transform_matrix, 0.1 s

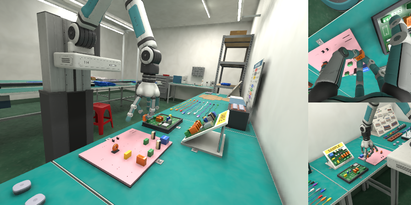R 538 -20 82, 0 -1 -100, 99 15 0, 12, tips 0 -15 146, 98 -32 140, 7 11 146, -7 11 146, -98 -31 140. Base. Camera 850 -522 275, -47 86 -22, 86 50 9
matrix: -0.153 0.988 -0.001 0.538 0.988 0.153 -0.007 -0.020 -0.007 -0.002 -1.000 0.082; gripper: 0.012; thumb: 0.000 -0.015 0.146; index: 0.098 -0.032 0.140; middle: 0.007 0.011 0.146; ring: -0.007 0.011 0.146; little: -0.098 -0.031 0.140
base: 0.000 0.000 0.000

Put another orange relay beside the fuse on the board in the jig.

matrix: 0.237 0.971 0.003 0.536 0.971 -0.237 -0.003 0.004 -0.002 0.004 -1.000 0.082; gripper: 0.000; thumb: 0.000 -0.012 0.144; middle: 0.005 0.007 0.145; ring: -0.007 0.009 0.145
